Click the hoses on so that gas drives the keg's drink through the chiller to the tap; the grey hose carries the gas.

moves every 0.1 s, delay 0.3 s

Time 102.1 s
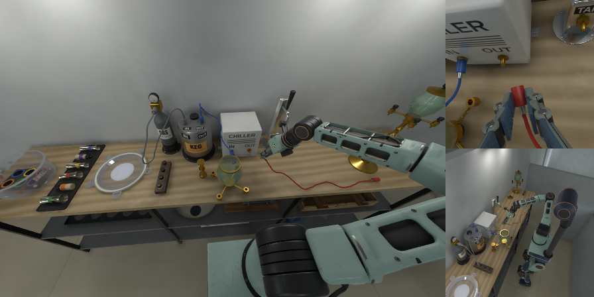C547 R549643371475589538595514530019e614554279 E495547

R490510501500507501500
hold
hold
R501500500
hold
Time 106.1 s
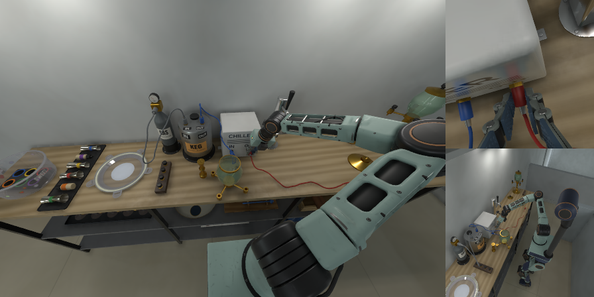C547 R538652386481593531598518507019e605556303 E495547

R500501502502500500500
R501501498500500500500e502501497
R501501497e502503498
hold
hold
R500501497499500500525
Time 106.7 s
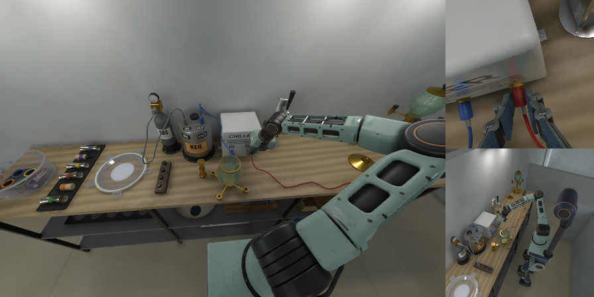C547 R539652384481593532598518507019e606556300 E495547

hold
hold
hold
hold
hold
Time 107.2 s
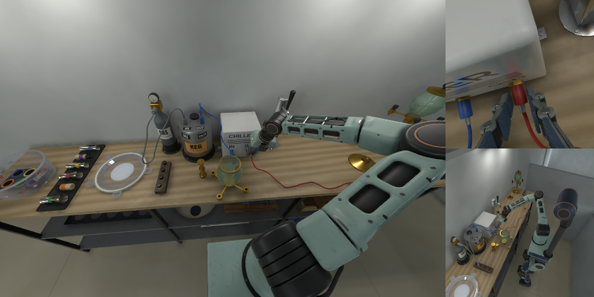C547 R539652383481593531598518507031e606556300 E495547

R501497499
R503485494500501500500
R507472487501503500500
R517469478501509499500e502475466
R527473472501515498500e502474459
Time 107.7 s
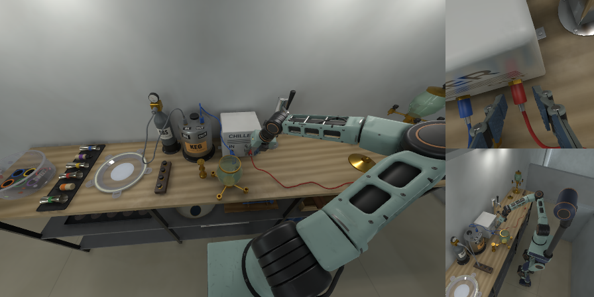C547 R539650383481593531598518507044e606555300 E495547

R539484475501517498500
R549495481501517498500
R554501486500517498500e503492465
R555502488500517498500e502496470
R555504489501517498500e501496474
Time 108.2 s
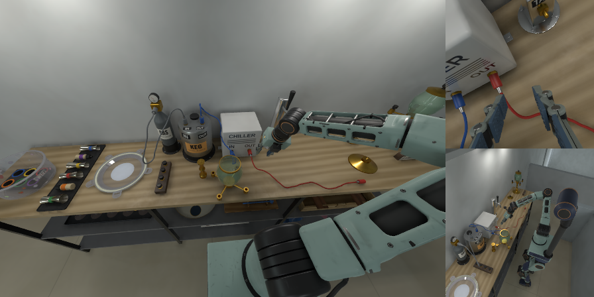C547 R554638371491593536598515485044e607543282 E495547

R555504489501517497500e499495477
R555504489501517497500e498496480
R555503489501517497500e499497483
R554503489501517497500e499498486
R555503489501518497500e499498488
